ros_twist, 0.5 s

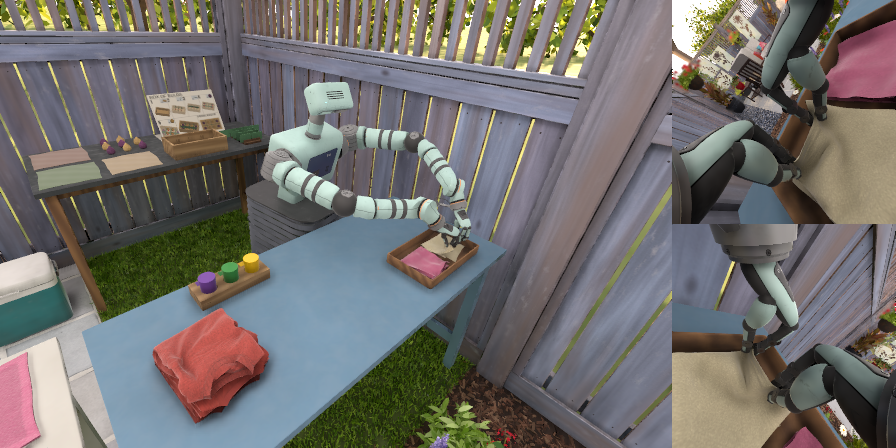R 725 71 56, 9 22 -97, 94 31 16, 0, tips 13 30 105, 19 43 106, 7 42 105. L 738 139 55, 6 5 -100, -85 52 -2, 0, tips 14 -30 106, 18 -42 106, 7 -42 106. Base. Camera 970 -1033 775, -49 69 -53, 80 60 4

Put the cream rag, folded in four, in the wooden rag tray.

right_twist: {linear: {x: 0.011, y: -0.001, z: -0.036}, angular: {x: 0.00, y: 0.00, z: 0.00}}
right_gripper: {position: 0.000}
right_thumb: {thumb_x: 0.000, thumb_y: 0.000, thumb_z: 0.000}
right_index: {index_x: 0.000, index_y: 0.000, index_z: 0.000}
right_middle: {middle_x: 0.000, middle_y: 0.000, middle_z: 0.000}
left_twist: {linear: {x: 0.011, y: -0.002, z: -0.035}, angular: {x: 0.00, y: 0.00, z: 0.00}}
left_gripper: {position: 0.000}
left_thumb: {thumb_x: 0.000, thumb_y: 0.000, thumb_z: 0.000}
left_index: {index_x: 0.000, index_y: 0.000, index_z: 0.000}
left_middle: {middle_x: 0.000, middle_y: 0.000, middle_z: 0.000}
cmd_vel: {linear: {x: 0.000, y: 0.000}, angular: {z: 0.000}}
